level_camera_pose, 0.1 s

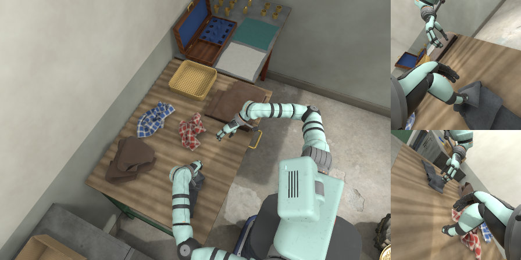R 85 1246 674, -24 96 -10, -89 -26 -38, 49, tips 13 9 104, 17 70 105, 4 70 105. L -58 1270 499, 2 100 3, -49 3 -87, 40, tips 13 -13 104, 18 -66 106, 4 -66 105. Base. Camera 2148, -4 86 50, 100 5 0
R521812419476596490411474462049t500500500i500500500m500500500 L486817375502600503451503413040t500500500i500500500m500500500 B500500500

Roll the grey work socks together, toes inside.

L485817373502600503454504412041i500500499
